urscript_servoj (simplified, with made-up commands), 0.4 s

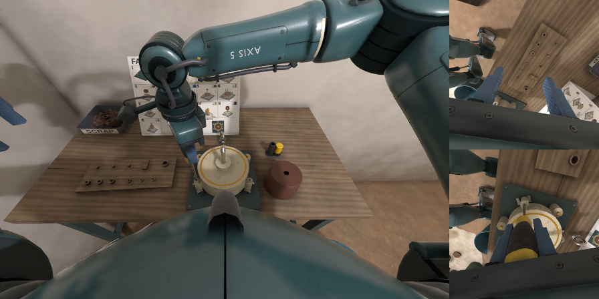R joints 109 1 -98 96 -71 80 154, 347 86 191, -1 1 -100, 88 47 -1, 29. L joints 135 86 -103 119 -71 115 -33, 311 390 298, 1 0 -100, 94 34 1, 62. Torso joints 388. Base. Head 0 50. Camera 106 0 492, 64 0 -77, 0 -100 0
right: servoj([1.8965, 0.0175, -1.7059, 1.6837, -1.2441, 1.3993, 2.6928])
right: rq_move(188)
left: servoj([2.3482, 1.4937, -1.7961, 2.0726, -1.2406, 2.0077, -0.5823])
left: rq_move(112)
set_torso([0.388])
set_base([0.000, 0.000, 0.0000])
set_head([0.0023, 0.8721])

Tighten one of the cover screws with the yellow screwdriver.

right: servoj([1.8237, 0.0110, -1.6388, 1.6540, -1.2962, 1.4899, 1.8542])
right: rq_move(254)
left: servoj([2.3482, 1.4940, -1.7963, 2.0734, -1.2409, 2.0073, -0.5821])
set_base([0.000, 0.000, -0.0002])
